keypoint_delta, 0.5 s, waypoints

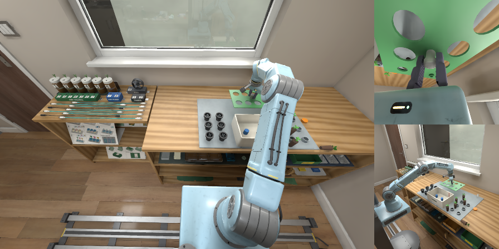R 417 554 701, 10 99 9, -64 -1 77, 23. Base. Camera 698, 0 78 63, 100 0 0

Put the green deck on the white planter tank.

R499451323495500505506500492 B500500500
